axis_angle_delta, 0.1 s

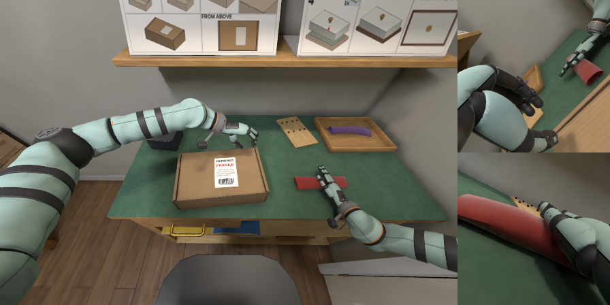R 413 -342 -23, 50 31 -80, 86 -17 47, 25, tips 46 87 63, 22 120 81, 3 128 87. L 495 -61 144, 2 -39 -92, -3 92 -39, 29, tips 12 -19 104, 18 -60 105, 3 -60 105. Base. Head 0 43. Camera 153 0 537, 62 0 -79, 0 -100 0

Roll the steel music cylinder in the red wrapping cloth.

right position: 0.0 -0.1 0.7; rotation: 0.85 0.50 -0.15 0.9; gripper: 2.3; thumb: 0.0 0.0 0.0; index: 0.0 0.0 0.0; middle: -0.1 -0.1 0.0
left position: 0.1 -0.1 0.0; gripper: 2.9; thumb: 0.0 -0.1 0.0; index: 0.0 0.1 0.0; middle: 0.0 0.0 0.0
base: 0.0 0.0 0.0
head: -0.1 -0.1
